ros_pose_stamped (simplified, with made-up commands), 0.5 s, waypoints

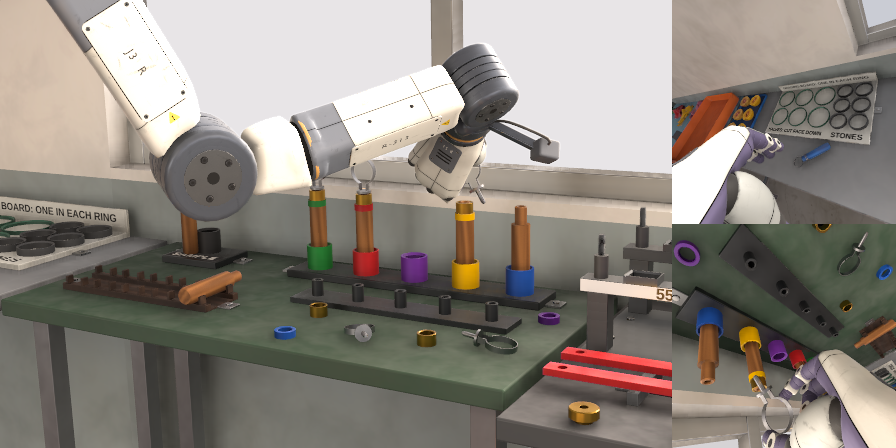R 338 -741 985, 86 -48 -16, 16 55 -82, 21, tips 15 22 124, 15 69 125, 7 45 63, -10 42 56, -22 42 51. L 609 -5 1147, 0 0 -100, -100 0 0, 96, tips 15 12 123, 21 -106 124, 4 -106 125, -13 -107 122, -28 -104 102. Base. Camera -955 -277 1220, 95 -21 -22, -23 -97 -3
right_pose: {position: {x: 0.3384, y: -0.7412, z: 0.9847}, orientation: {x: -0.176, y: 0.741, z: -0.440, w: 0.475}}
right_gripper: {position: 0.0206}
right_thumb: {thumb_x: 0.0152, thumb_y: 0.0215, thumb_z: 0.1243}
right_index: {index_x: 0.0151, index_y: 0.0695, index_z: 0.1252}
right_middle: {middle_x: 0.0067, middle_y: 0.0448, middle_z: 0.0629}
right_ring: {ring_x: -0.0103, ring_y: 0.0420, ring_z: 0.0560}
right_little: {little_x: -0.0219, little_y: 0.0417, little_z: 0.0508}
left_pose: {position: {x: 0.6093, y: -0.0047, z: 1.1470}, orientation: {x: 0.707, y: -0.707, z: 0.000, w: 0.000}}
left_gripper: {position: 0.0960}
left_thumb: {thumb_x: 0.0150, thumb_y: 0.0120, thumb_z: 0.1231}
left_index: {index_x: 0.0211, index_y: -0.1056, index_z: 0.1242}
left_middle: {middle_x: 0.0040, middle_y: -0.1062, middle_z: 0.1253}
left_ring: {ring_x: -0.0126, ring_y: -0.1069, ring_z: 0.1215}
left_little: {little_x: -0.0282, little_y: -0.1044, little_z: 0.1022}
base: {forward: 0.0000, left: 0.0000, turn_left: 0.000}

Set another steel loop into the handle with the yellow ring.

right_pose: {position: {x: 0.3699, y: -0.7500, z: 0.9946}, orientation: {x: 0.006, y: 0.722, z: -0.437, w: 0.537}}
right_gripper: {position: 0.0050}
right_thumb: {thumb_x: 0.0157, thumb_y: 0.0293, thumb_z: 0.1225}
right_index: {index_x: 0.0162, index_y: 0.0606, index_z: 0.1232}
right_middle: {middle_x: 0.0068, middle_y: 0.0448, middle_z: 0.0628}
right_ring: {ring_x: -0.0101, ring_y: 0.0419, ring_z: 0.0562}
right_little: {little_x: -0.0216, little_y: 0.0417, little_z: 0.0507}
left_pose: {position: {x: 0.6094, y: -0.0047, z: 1.1471}, orientation: {x: 0.707, y: -0.707, z: 0.000, w: 0.000}}
base: {forward: 0.0002, left: 0.0003, turn_left: 0.000}
